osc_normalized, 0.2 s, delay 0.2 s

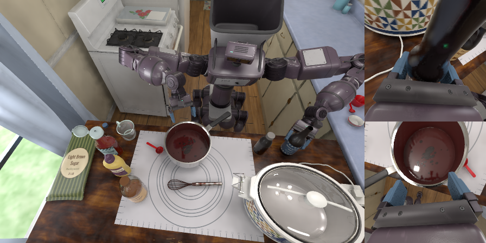R 586 -262 188, 50 23 -84, 42 -91 0, 94. L 630 286 102, 74 -51 -45, -57 -82 -1, 67. Camera 1063 -200 861, -55 -8 -83, -11 99 -2

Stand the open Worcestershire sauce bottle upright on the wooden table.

[0.000, 0.000, 0.000, 0.000, 0.000, 0.000, -0.99, 0.000, 0.000, 0.000, 0.000, 0.000, 0.000, -0.21]
